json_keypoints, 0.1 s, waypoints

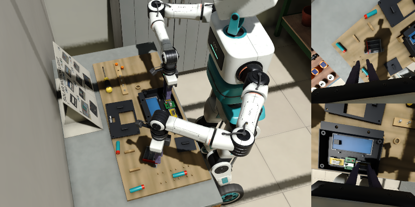R 352 -34 920, 3 0 -100, 8 -100 1, 29. L 479 361 984, 0 0 -100, -43 -90 0, 25. Base. Camera 665 1165 2312, -13 -63 -76, -98 20 0
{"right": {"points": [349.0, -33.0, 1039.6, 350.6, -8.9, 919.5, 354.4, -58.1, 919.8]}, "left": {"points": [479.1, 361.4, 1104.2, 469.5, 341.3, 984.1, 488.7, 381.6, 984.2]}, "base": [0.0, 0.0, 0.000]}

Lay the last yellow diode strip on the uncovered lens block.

{"right": {"points": [343.4, -30.6, 1035.3, 351.0, -11.5, 915.0, 354.0, -55.5, 916.3]}, "left": {"points": [479.2, 362.6, 1104.7, 469.7, 342.2, 984.8, 488.7, 382.5, 984.7]}, "base": [-0.2, 0.0, 0.000]}
